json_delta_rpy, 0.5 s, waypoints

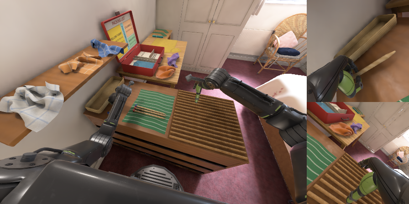R 580 -147 868, 0 0 -100, 100 0 0, 96, tips 15 -12 123, 21 106 124, 4 106 125, -13 107 122, -28 104 102. L 518 373 719, 2 5 -100, -20 -98 -5, 1, tips 17 -34 106, 18 -57 108, 7 -44 64, -10 -42 57, -22 -41 52. Base. Head 12 50. Camera 98 16 1316, 63 13 -77, 21 -98 0

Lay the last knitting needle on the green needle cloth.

{"right": {"position": {"x": -0.1, "y": -0.3, "z": 0.0}}, "left": {"position": {"x": -9.8, "y": -104.3, "z": 14.8}, "rotation": {"roll": -2.5, "pitch": 0.7, "yaw": -31.9}, "grip": 0.00, "thumb": {"thumb_x": 0.0, "thumb_y": -2.5, "thumb_z": -1.3}, "index": {"index_x": 0.4, "index_y": 4.1, "index_z": -1.9}, "middle": {"middle_x": 0.0, "middle_y": -0.1, "middle_z": 0.0}, "ring": {"ring_x": -0.1, "ring_y": -0.1, "ring_z": -0.2}, "little": {"little_x": 0.3, "little_y": 0.0, "little_z": 0.0}}, "base": {"forward": -0.2, "left": 0.0, "turn_left": 0.0}, "head": {"pan": -0.1, "tilt": 0.0}}
